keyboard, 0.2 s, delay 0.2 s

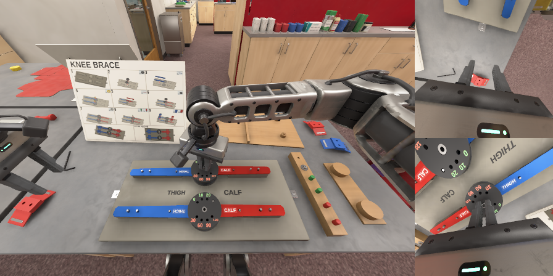R -8 359 222, 0 100 0, -93 0 36, 8. L -350 280 141, 0 100 0, 1 0 -100, 40. Base. Head 0 47. Camera 431, 0 73 68, 100 0 0

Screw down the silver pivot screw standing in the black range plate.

R> d1 e24 x8
